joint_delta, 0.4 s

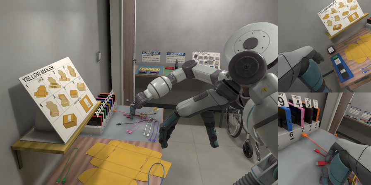R joints 120 67 -120 91 -133 66 -50, 750 -613 0, 24 5 -97, 15 -99 -2, 9, tips 24 38 133, 26 79 135, 8 54 93. L joints 25 83 51 130 92 -101 35, 458 449 479, 0 0 -100, -100 0 0, 119, tips 21 14 152, 30 -130 154, 6 -130 154. Torso joints 421. Base. Camera 566 998 825, 7 -94 -35, -100 -8 2

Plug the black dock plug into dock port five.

R498501500499500497500501t500501500i500500500m500500500 L500501500500500500500500 B500500500
